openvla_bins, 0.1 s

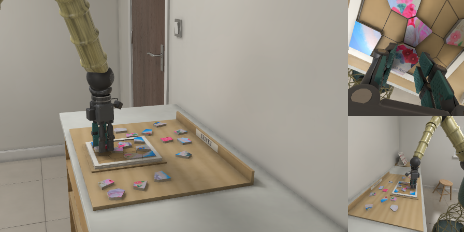R -240 95 1325, -1 96 29, 53 25 -81, 42. Camera 1342, 2 -96 -29

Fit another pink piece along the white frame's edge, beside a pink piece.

128 130 128 128 128 128 90
